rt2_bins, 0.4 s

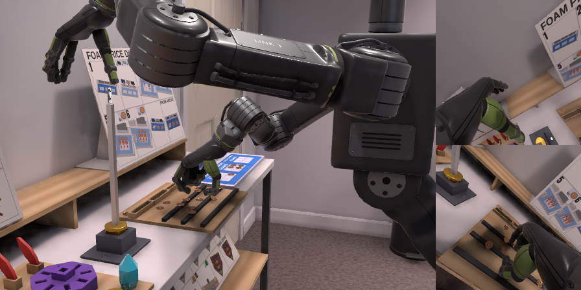R 404 12 42, 2 0 -100, 100 7 2, 17, tips 17 25 106, 17 69 108, 6 44 74, -10 40 66, -21 39 59. L 563 191 324, 0 0 -100, -100 0 0, 96, tips 15 12 123, 21 -106 124, 4 -106 125, -13 -107 122, -28 -104 102. Base. Camera 45 958 395, 30 -93 -22, -95 -31 1

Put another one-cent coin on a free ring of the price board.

0 127 154 110 129 129 111 209 128 128 128 128 128 128 128 128 128 128 128 128 128 128 128 128 128 128 128 128 128 0 128 128 128 128 128 128 128 128 128 128 128 128 128 128 128 128 128 128
